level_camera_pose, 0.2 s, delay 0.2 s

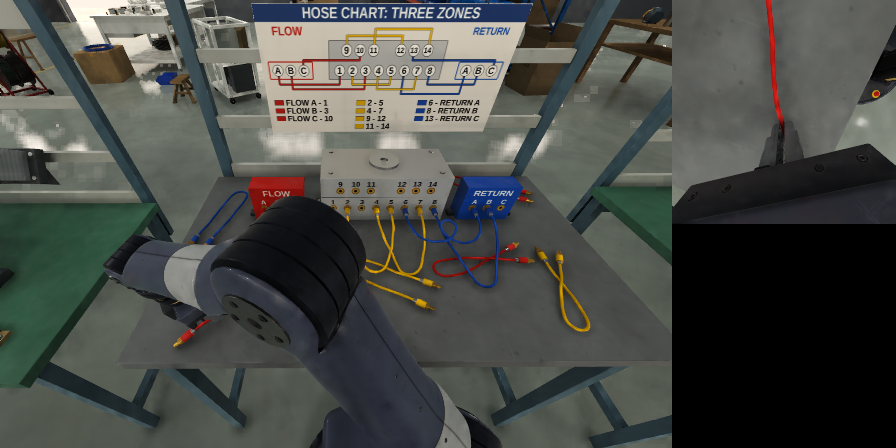R -265 549 289, 17 98 13, 61 0 -79, 6. Base. Head 0 44. Camera 585, 0 69 72, 100 0 0
R434637322517598513561500421006 B500500500 E500500

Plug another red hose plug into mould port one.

R438635312508598520594499465000 E499500
